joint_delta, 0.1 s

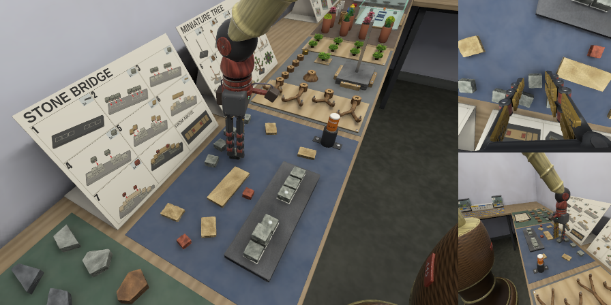R joints 10 35 32 74 0 38 -27, 671 -107 47, 1 0 -100, -29 96 0, 43. Torso joints 265. Base. Camera 397 365 545, 39 -60 -70, -86 -51 -4

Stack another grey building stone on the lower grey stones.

R499514504493500489506500 B500500500
